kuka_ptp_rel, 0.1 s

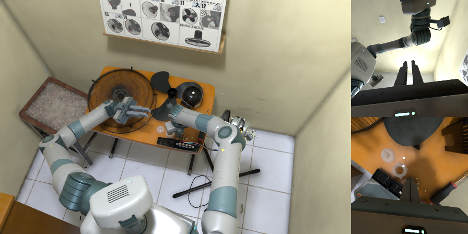R joints 81 -8 -123 67 -86 57 32, 588 117 672, 0 0 -100, 70 -71 0, 1. L joints 23 50 -42 83 -1 80 -113, 524 245 960, 0 -87 50, 100 1 0, 15. Torso joints 678. Base. Camera -2 -182 2259, 39 20 -90, 41 -91 -3

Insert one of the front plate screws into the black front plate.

R: PTP_REL {A1 1.44, A2 0.45, A3 0.52, A4 1.68, A5 0.40, A6 0.63, A7 0.70}
R: GRIP(0.0)
